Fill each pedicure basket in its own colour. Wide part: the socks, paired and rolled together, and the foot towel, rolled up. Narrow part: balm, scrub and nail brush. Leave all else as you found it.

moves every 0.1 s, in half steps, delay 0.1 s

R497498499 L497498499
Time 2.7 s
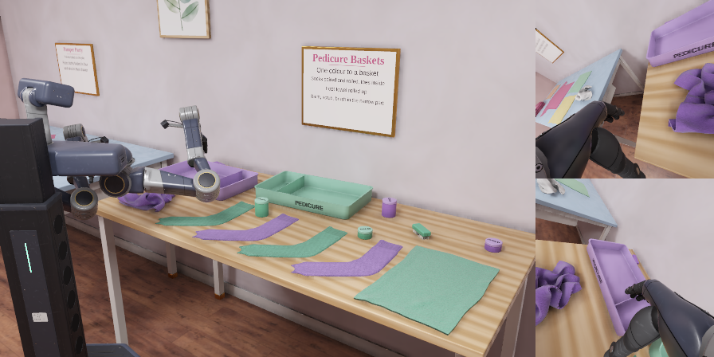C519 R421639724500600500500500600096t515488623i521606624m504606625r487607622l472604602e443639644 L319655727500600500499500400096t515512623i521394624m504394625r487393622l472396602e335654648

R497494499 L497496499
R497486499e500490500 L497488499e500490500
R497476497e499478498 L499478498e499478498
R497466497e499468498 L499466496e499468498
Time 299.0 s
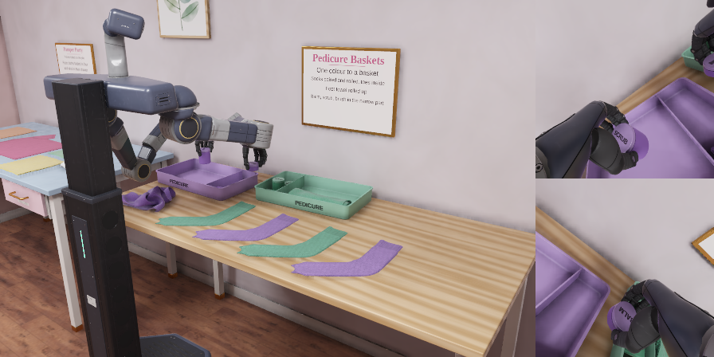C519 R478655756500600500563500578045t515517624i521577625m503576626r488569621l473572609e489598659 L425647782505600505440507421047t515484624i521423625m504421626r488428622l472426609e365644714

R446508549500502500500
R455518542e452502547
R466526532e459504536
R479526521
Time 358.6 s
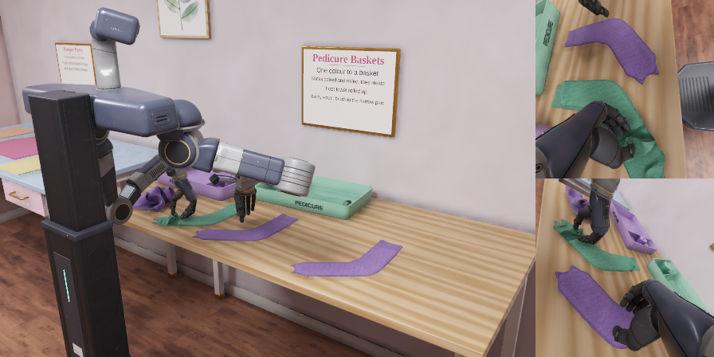C519 R473665639500600500487499599034t515522624i521572625m504571625r488571621l472574609e514599545 L411677677453588498412453503025t515473624i521433625m504433625r487433622l473431610e366653632

L494478500498500482500
L485484499498500482500
L479486500498500482500
L479488500500500481500
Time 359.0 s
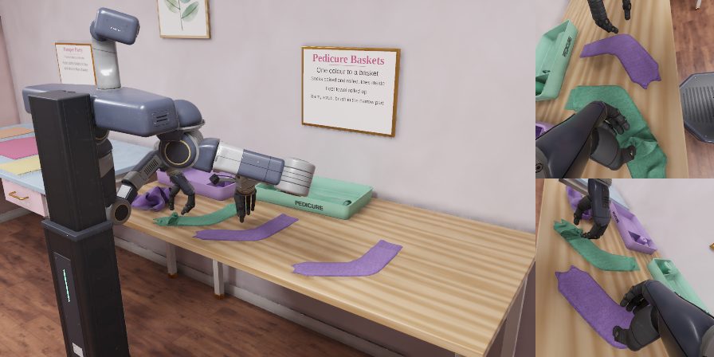C519 R473665639500600500487499599034t515522624i521572625m504571625r488571621l472574609e514599545 L411673677466594497406466503028t515474624i521432625m504431625r487431622l473430610e365654630

L479488500500500481500
L479488500498500482500
L477492501498500482500
L471498501498500482500
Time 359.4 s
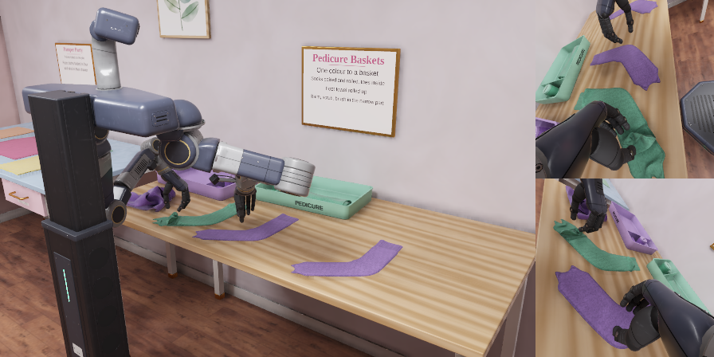C519 R473665639500600500487499599034t515522624i521572625m504571625r488571621l472574609e514599545 L407671677480598497402480503028t515474624i521432625m504431625r487431622l473430610e363654626

L465502501500500481500
L462508499501500483500
L460512500499500484500
L460512500498500482500
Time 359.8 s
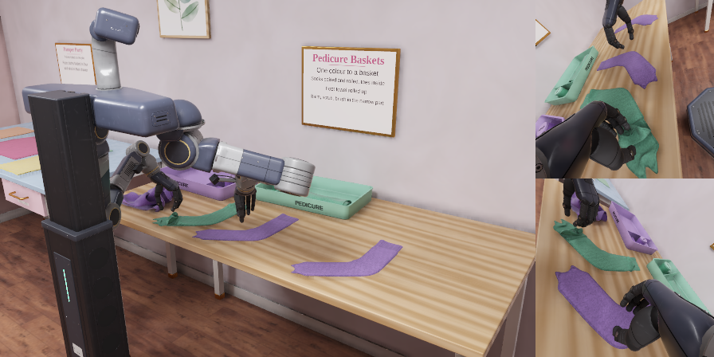C519 R473665639500600500487499599034t515522624i521572625m504571625r488571621l472574609e514599545 L400672677493600497400493504028t515474624i521432625m504431625r487431622l473430610e360655620

L465510501499500484500
L470508499500500487500
L477506499499500490500
L483504499500500494500
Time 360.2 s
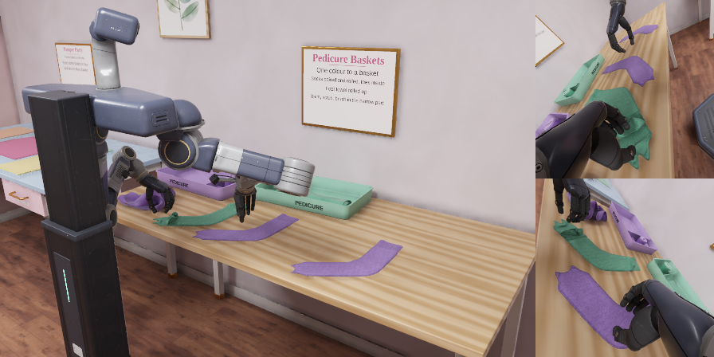C519 R473665639500600500487499599034t515522624i521572625m504571625r488571621l472574609e514599545 L393674678505600496400505503028t515474624i521432625m504431625r487431622l473430610e359655616

L491502499
hold
hold
L499514498t500499500r500502500l500501500
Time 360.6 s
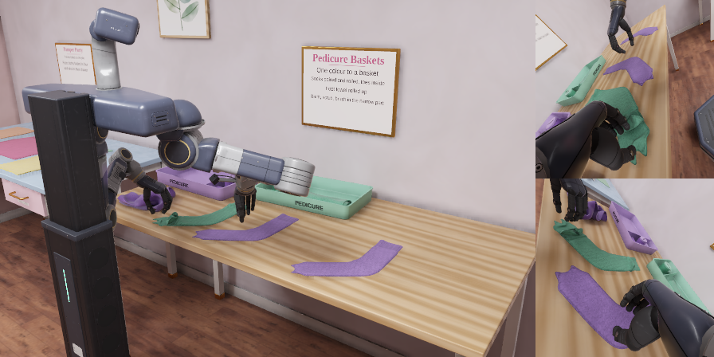C519 R473665639500600500487499599034t515522624i521572625m504571625r488571621l472574609e514599545 L392674678507600496400507504028t515474624i521432625m504431625r487431622l473430610e359655615

L499528496498500501500t500494499i500502500m500501500
L501534496t500498500m500502500
L501532496t501494499i500503500
L499520496t500502500i500501500
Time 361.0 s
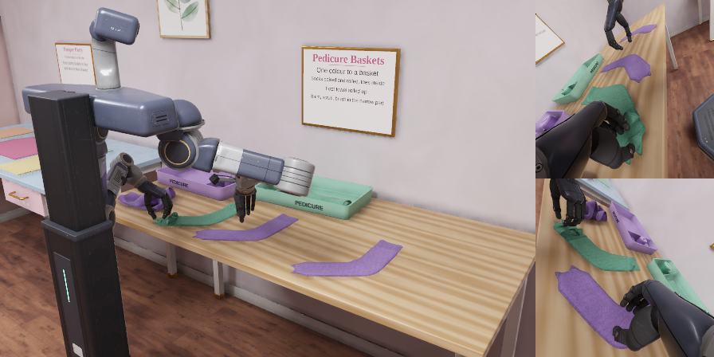C519 R473665639500600500487499599034t515522624i521572625m504571625r488571621l472574609e514599545 L392680677506600495400507503023t515471624i521433625m504433625r487433622l473430610e358655613

hold
Lt500503501i500499500
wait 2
L500500500
L500504500
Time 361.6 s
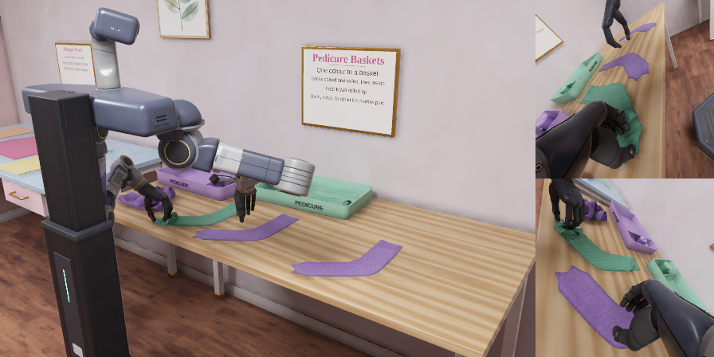C519 R473665639500600500487499599034t515522624i521572625m504571625r488571621l472574609e514599545 L392682677506600495400507503024t515473625i521434625m504433625r487433622l473431610e358655612

L499506498
L499506498
L499506498
L499508498
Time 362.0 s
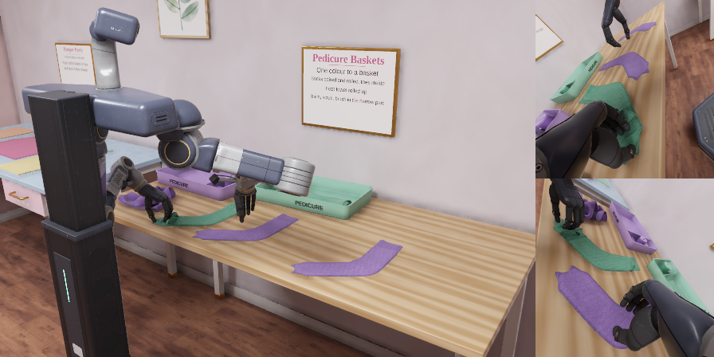C519 R473665639500600500487499599034t515522624i521572625m504571625r488571621l472574609e514599545 L393683677506600496400507503024t515473625i521434625m504433625r487433622l473431610e358655612

hold
L499506498500500500500
hold
hold
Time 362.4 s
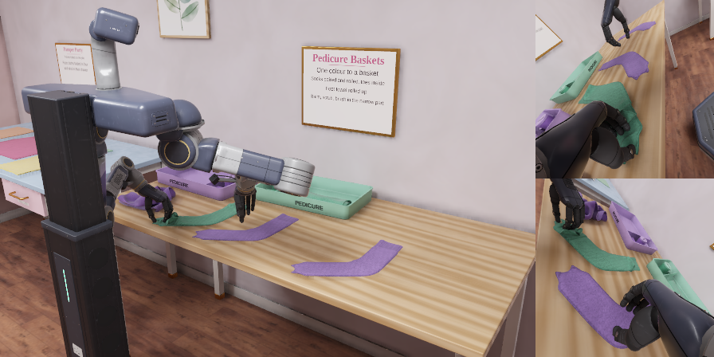C519 R473665639500600501487499599034t515522624i521572625m504571625r488571621l472574609e514599545 L392683677506600496400506503024t515473624i521434625m504433625r487433622l473431610e358655611

Lt500495500i500504500m500504500r500505500l500504500
Lm500505500l500505500
L504506499t500495500i500504500r500506500l500505500
L506506498t500495500i500505500m500505500r500506500l500506500
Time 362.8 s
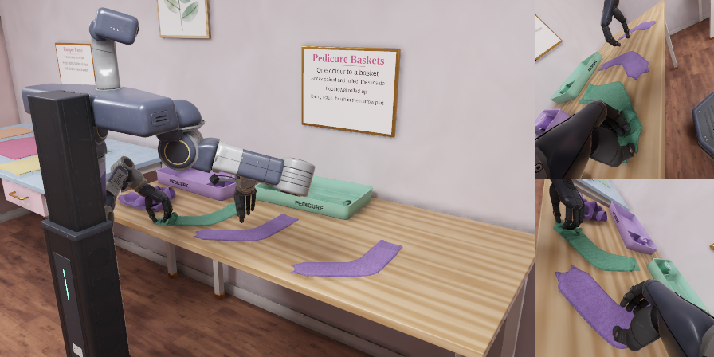C519 R473665639500600501487499599034t515522624i521572625m504571625r488571621l472574609e514599546 L393683677506600496400506503018t515469625i521437625m504437625r487437622l473434610e358655611

L506506498t500495500m500505500r500506500l500506500
L506504498t500495500i500505500m500505500r500506500l500506500
L506506498t500495500i500505500m500505500r500506500l500506500
L506506498t500495500i500505500m500505500r500506500l500506500
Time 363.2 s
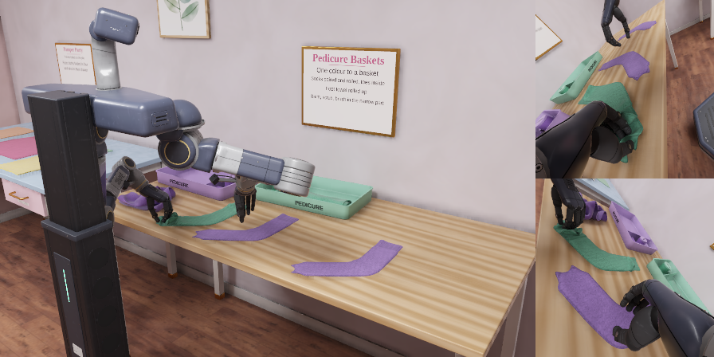C519 R473665639500600501487499599034t515522624i521572625m504571625r488571621l472574609e514599545 L394683677506600496400506503007t515464625i521442625m504443625r487444622l472441610e358655611

L505506496t500495500i500505500m500505500r500506500l500506500
L503506497t500495500i500505500m500505500r500506500l500506499
Lt501493500i500506500m500505500l500505499
Lt501497499i500507499m500506500
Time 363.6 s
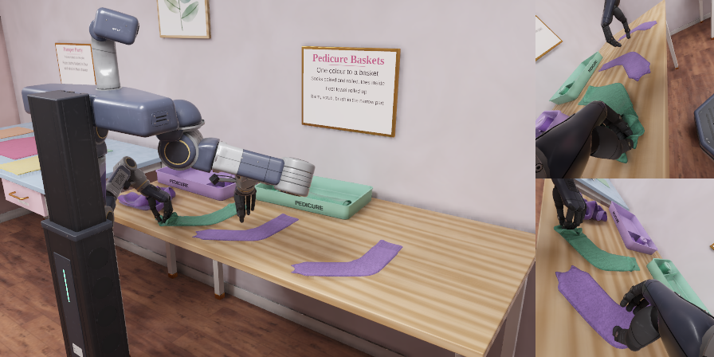C519 R473665639500600501487499599034t515522624i521572625m504571625r488571621l472574609e514599545 L395683677506600496400506503001t514462626i521446626m504447626r487451622l472449609e358655611

Lt501494498i500505498m500502499
Lt502485495i499508497m500504498
Lt503475492i498511496m501506497
Lt503470488i498515494m501508496
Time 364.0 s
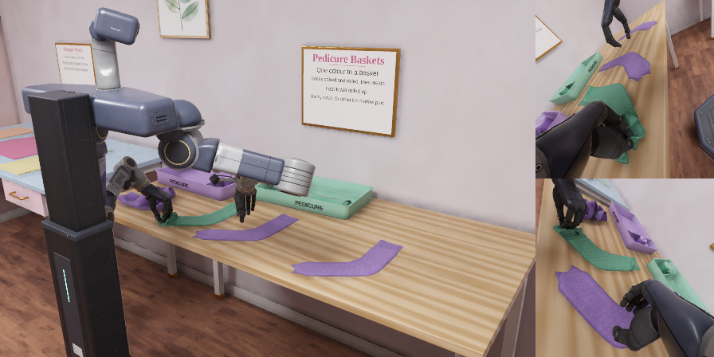C519 R473665639500600501487499599034t515522624i521572625m504571625r488571621l472574609e514599545 L395683677506600496400506503000t514462626i521448626m504449626r487453622l472451609e358655611

hold
hold
L500498500501500502500
L500496500499500504500
L502490499500500506500
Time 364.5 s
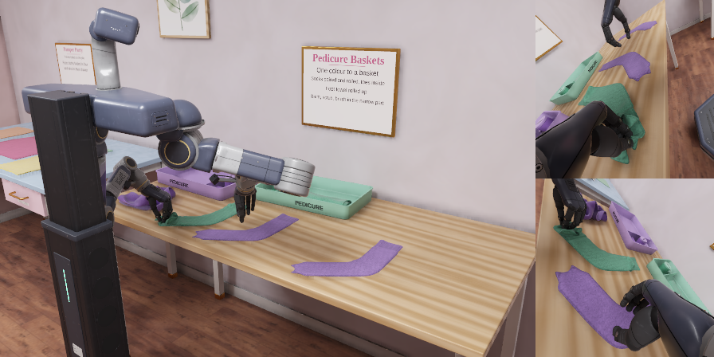C519 R473665639500600501487499599034t515522624i521572625m504571625r488571621l472574609e514599545 L395683677506600496400506503000t514461626i521448626m504449626r487453622l472451609e358655611

L502484499501500508500
L504482499501500508500
L506486498501500508500
L506488498501500510500
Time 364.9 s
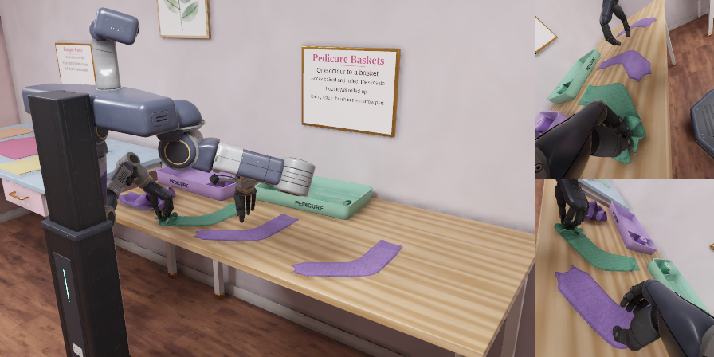C519 R473665639500600500487499599034t515522624i521572625m504571625r488571621l472574609e514599545 L396680677500600496400500503000t514461626i521448626m504449626r487453622l472451609e358655613

L504490501501500510500
L506492500499500509500
L506492498499500509500
L506492498501500510500
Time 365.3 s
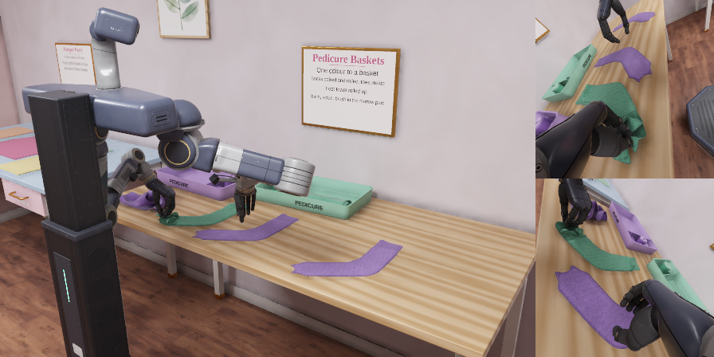C519 R473665639500600500487499599034t515522624i521572625m504571625r488571621l472574609e514599545 L397678677493600496400493503000t515461626i521448626m504449626r487453622l472451609e359655616

L506492500501500508500
L506494500501500508500
L504494499500500506500
L502494499501500504500
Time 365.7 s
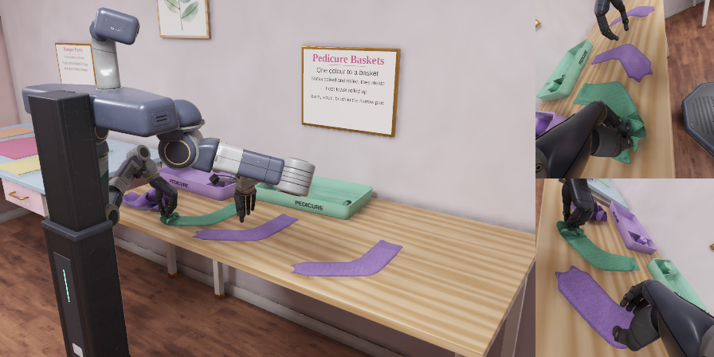C519 R473665639500600500487499599034t515522624i521572625m504571625r488571621l472574609e514599545 L398677677486599496401486503000t515461626i521447626m504449626r487453622l472451609e359655619

L502496499501500504500
L499498498
hold
hold
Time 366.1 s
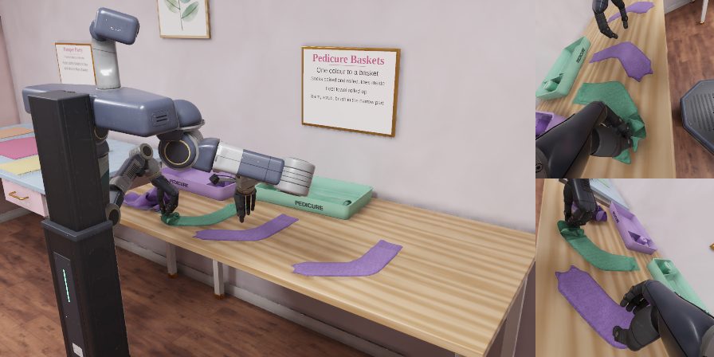C519 R473665639500600500487499599034t515522624i521572625m504571625r488571621l472574609e514599545 L399676677483598497402483503000t515461626i521448626m504449626r487453622l472451609e360655620

hold
L502498499501500502500
L506498498499500504500
L510496499501502508500
L511496501501500510500
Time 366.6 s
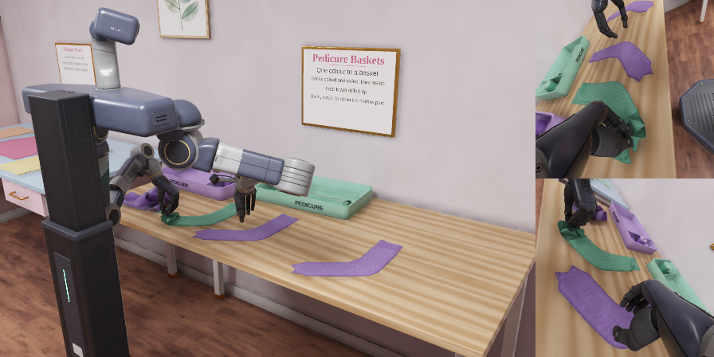C519 R473665639500600500487499599034t515522624i521572625m504571625r488571621l472574609e514599545 L400676677481598497402481503000t515461626i521448626m504449626r487453622l472451609e360655620

L513494500501500510500
L512494498501500510500
L512494498501500510500
L512494498501500510500
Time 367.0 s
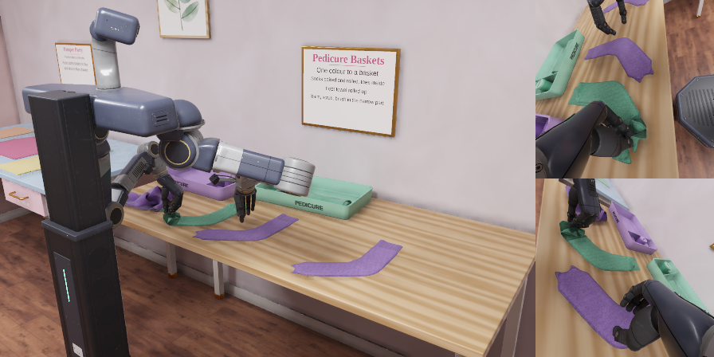C519 R473665639500600500487499599034t515522624i521572625m504571625r488571621l472574609e514599545 L402675677473596498404473504000t515461626i521448626m504449626r487453622l472451609e361655624

L512496498501500510500
L515498500501500510500
L516500499499500511500
L516502497499500511500
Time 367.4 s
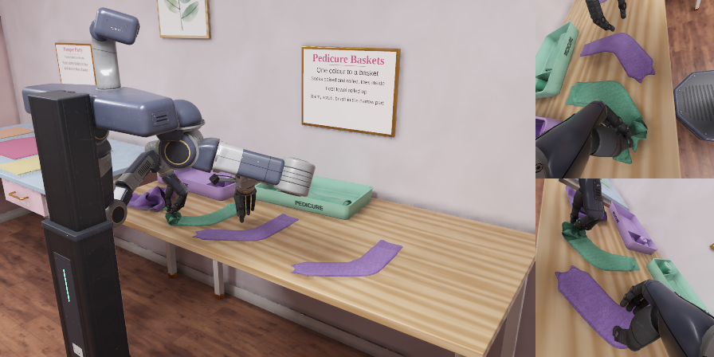C519 R473665639500600500487499599034t515522624i521572625m504571625r488571621l472574609e514599545 L405674677466594498406466503000t515461626i521448626m504449626r487453622l472451609e363654627

L516504499501500510500
L516508499501500510500
L516510497500500506500
L514512498501500504500
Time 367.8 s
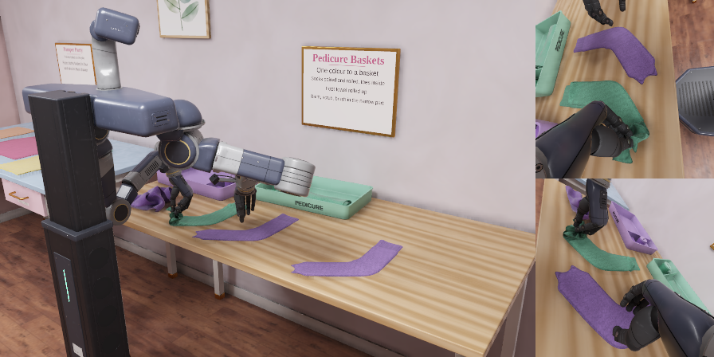C519 R473665639500600500487499599034t515522624i521572625m504571625r488571621l472574609e514599545 L409675677458591498409458503000t515461625i521448626m504449626r487453622l472451609e365654630

L510512499501500502500
L504510499
L500504500
hold
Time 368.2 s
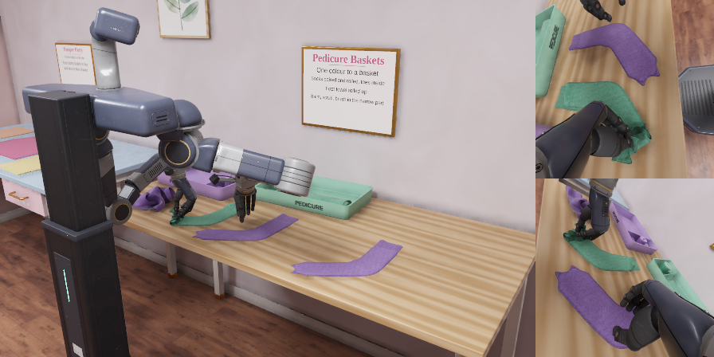C519 R473665639500600500487499599034t515522624i521572625m504571625r488571621l472574609e514599545 L411677677456590498410456503000t515461625i521448626m504449626r487453622l472451609e366653631

hold
hold
L499500498
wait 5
L506500498
L512500498501500502500
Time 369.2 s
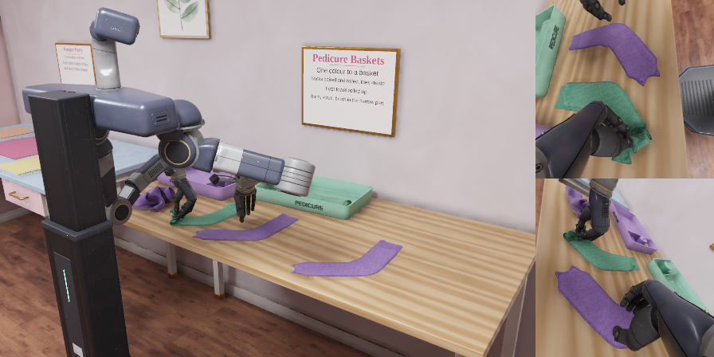C519 R473665639500600500487499599034t515522624i521572625m504571625r488571621l472574609e514599545 L411678677456590498410456503000t515461625i521448626m504449626r487453622l472451609e366653631

L516502497
L516504497501500502500
L514506498
L512506498
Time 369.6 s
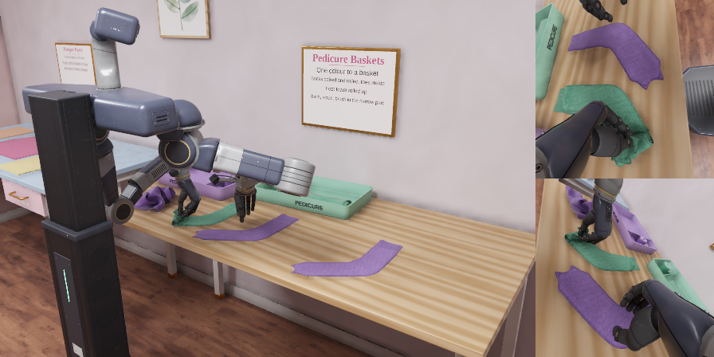C519 R473665639500600500487499599034t515522624i521572625m504571625r488571621l472574609e514599545 L415678677455589498411455503000t515461625i521448626m504449626r487453622l472451609e367653632

L508504498
hold
hold
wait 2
L501498502501500496500t503473489i499515494m500507496
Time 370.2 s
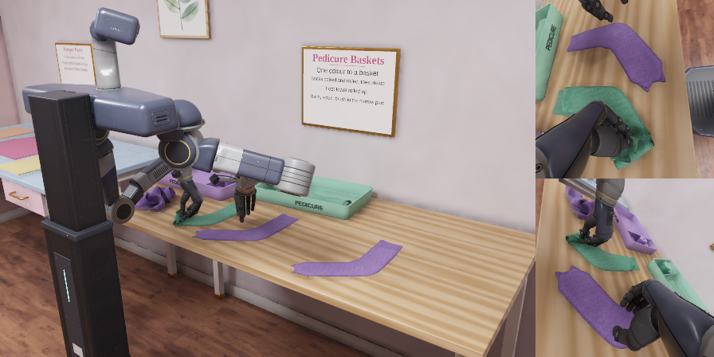C519 R473665639500600501487499599034t515522624i521572625m504571625r488571621l472574609e514599545 L417679676455589498411455503000t515461625i521448626m504449626r487453622l472451609e368653632

L503498501499498492500t502482492i500509496m500502497r500496500l500496501
Lt501497497i501496500m500494499r500492500l500490501
Lt500507499i500492499m500490500r500488500l500488501
Lt500509499i500491499m500490500r501492500l500489500
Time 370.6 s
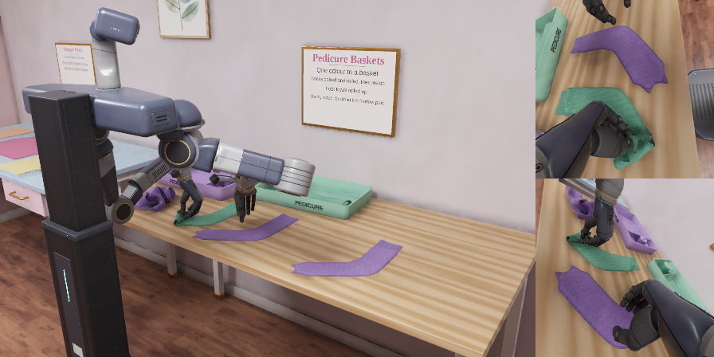C519 R473665639500600500487499599034t515522624i521572625m504571625r488571621l472574609e514599545 L417679677458591498409458503000t515460625i521446626m504447625r487449622l472447609e367653632

Lt500510501i499492499r500492500
Lt500504500i500497500m500498500
hold
hold
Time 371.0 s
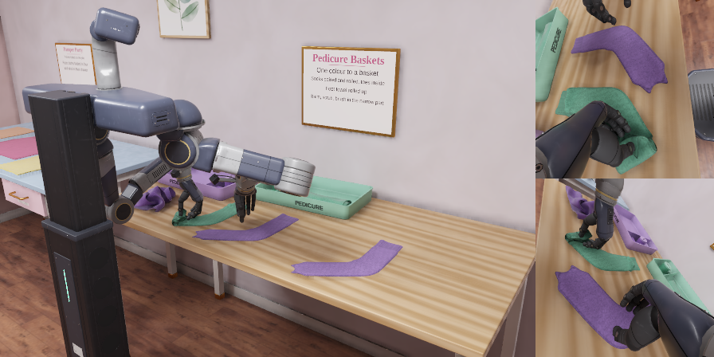C519 R473665639500600500487499599034t515522624i521572625m504571625r488571621l472574609e514599545 L417679677458591498409458503017t515469624i521437625m504437625r487439622l472436610e367653632

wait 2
L500500500501500496500t500502500i500498500m500498500r500498500l501497500
L502498499500500494500t500505500i500495500m500495500r500495500l501494500
L504498499501500489500i500495500m500495500
L506498500500500485500
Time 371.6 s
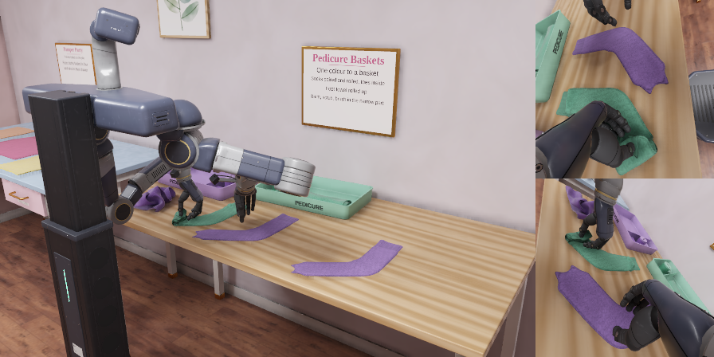C519 R473665639500600500487499599034t515522624i521572625m504571625r488571621l472574609e514599545 L418679677460592498408460503019t515470624i521436625m504436625r487436622l473434610e367653631

L506498500499502484500
L506498500499502484500
L506500500500500485500
L506498500500500485500
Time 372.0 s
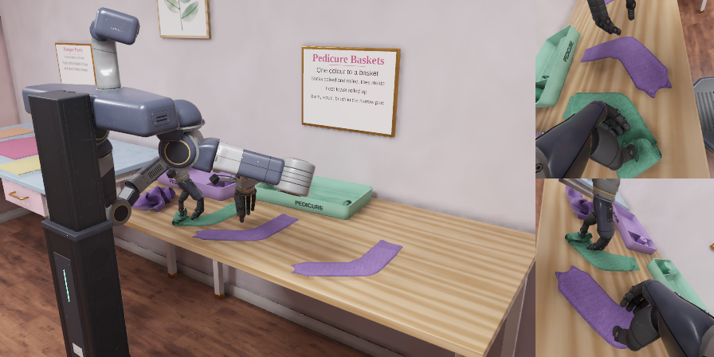C519 R473665639500600500487499599034t515522624i521572625m504571625r488571621l472574609e514599545 L420679677471596498404471504025t515473624i521433625m504433625r487433622l473430610e365654629

L508498499499500484500
L510498499499500484500
L514494498499500484500
L516486497499500484500
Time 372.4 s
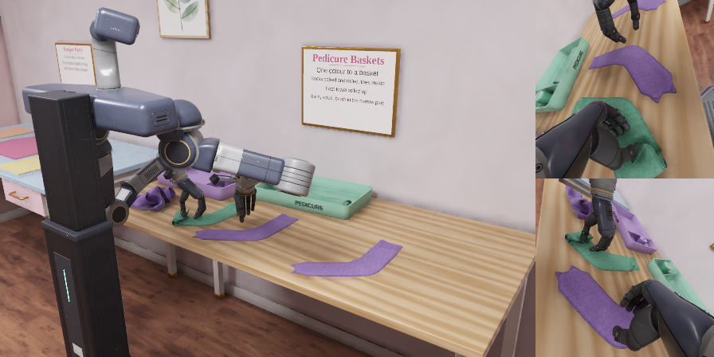C519 R473665639500600500487499599034t515522624i521572625m504571625r488571621l472574609e514599545 L423679677482598497402482504025t515473624i521433625m504433625r487433622l473430610e364654627

L508476498500500485500
L495468497500500485500
L485464499499500484500
L479468498499500484500
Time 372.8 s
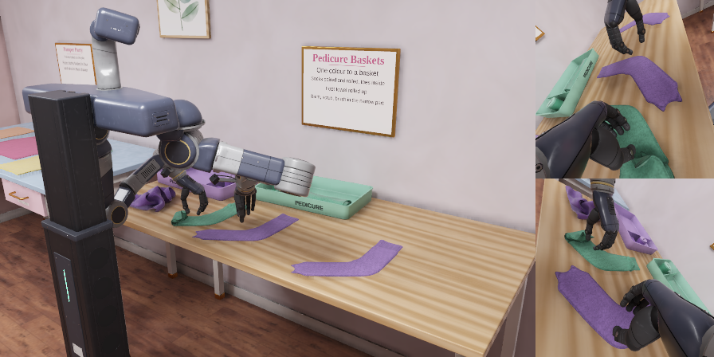C519 R473665639500600500487499599034t515522624i521572625m504571625r488571621l472574609e514599545 L425674676493600497400494504025t515473624i521433625m504433625r487433622l473430610e363654626

L472478498500500485500
L468490498500500485500
L464498499499500484500
L465500501499500484500
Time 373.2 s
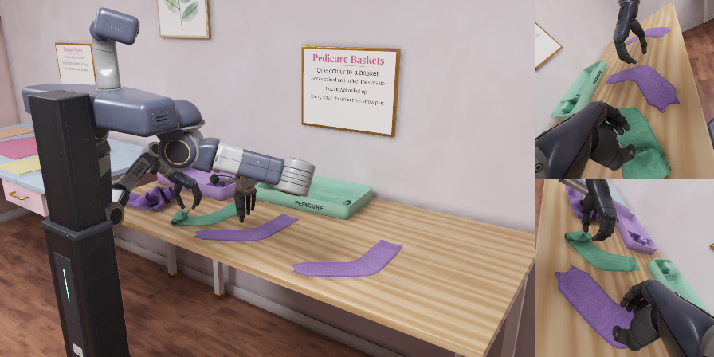C519 R473665639500600500487499599034t515522624i521572625m504571625r488571621l472574609e514599545 L420669676505600496400505504025t515473624i521433625m504433625r487433622l473430610e361655622

L465502501500500485500
L464502499500500485500
L468502500500500487500
L475500500499500490500
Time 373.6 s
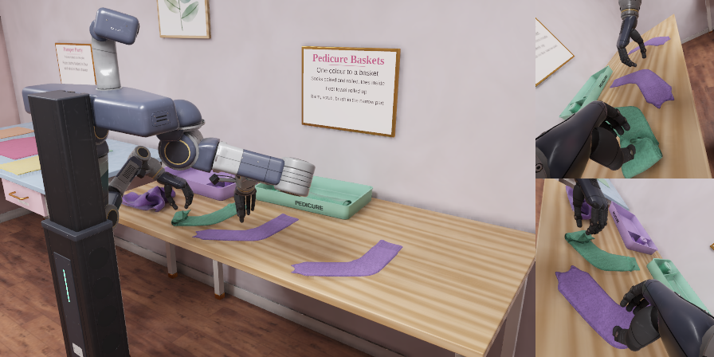C519 R473665639500600500487499599034t515522624i521572625m504571625r488571621l472574609e514599545 L413670676517598496402518504025t515473624i521433625m504433625r487433622l473430610e359655616

L479500500499500492500
L485502499500500494500
hold
hold
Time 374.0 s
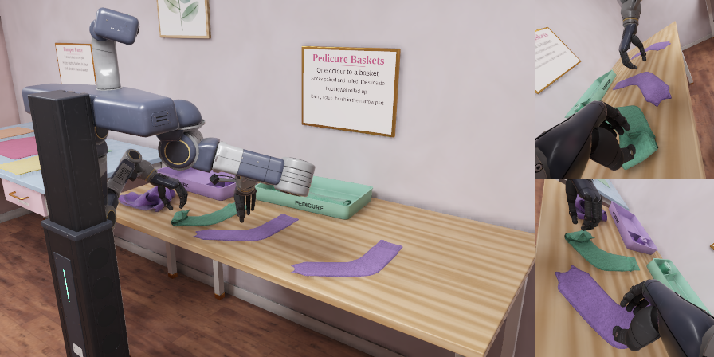C519 R473665639500600500487499599034t515522624i521572625m504571625r488571621l472574609e514599545 L409670676524597496403524504025t515473624i521433625m504433625r487433622l473430610e358655614

hold
hold
L487510500498500494500
L477524501497500490500
L477532499498500488500
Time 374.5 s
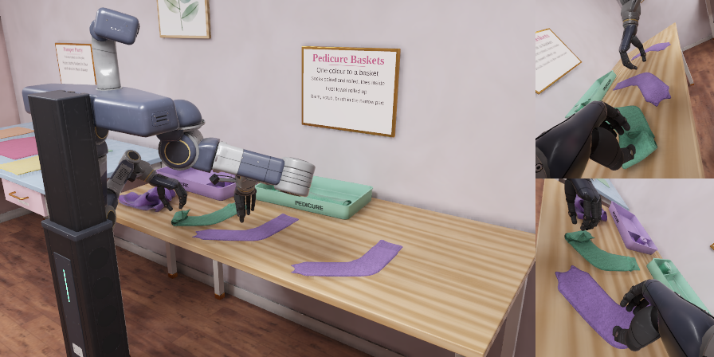C519 R473665639500600500487499599034t515522624i521572625m504571625r488571621l472574609e514599545 L408671676525597496403526504025t515473624i521433625m504433625r487433622l473430610e358655613

L485534499499500490500
L493536498499500492500
L497534499500500494500
L498520501
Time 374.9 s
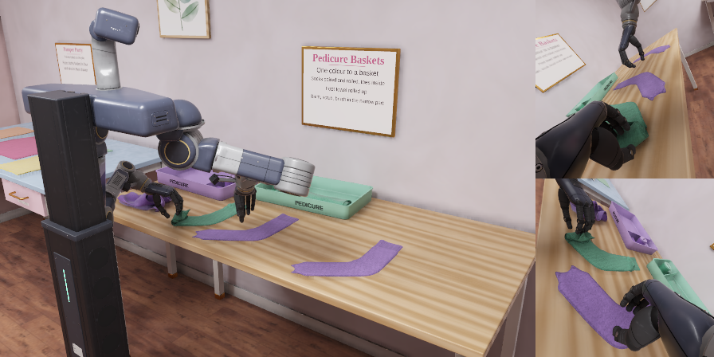C519 R473665639500600500487499599034t515522624i521572625m504571625r488571621l472574609e514599545 L405678676533594494406533503025t515473624i521433625m504433625r487433622l473430610e357655610

L498506501
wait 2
L499498498
L499500498
hold
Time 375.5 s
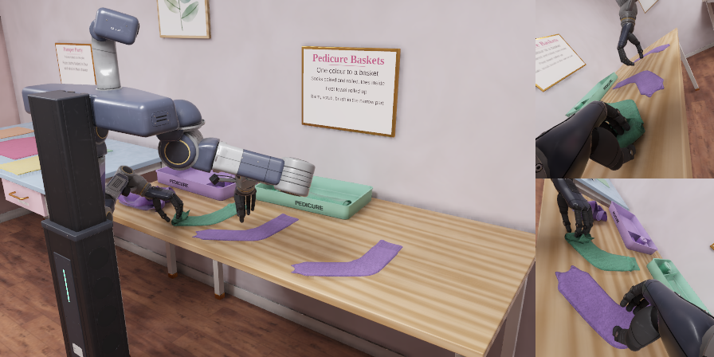C519 R473665639500600500487499599034t515522624i521572625m504571625r488571621l472574609e514599545 L405681676534594495406534503025t515473624i521433625m504433625r487433622l473430610e357654609

L499502498
hold
L499502498
L500502500
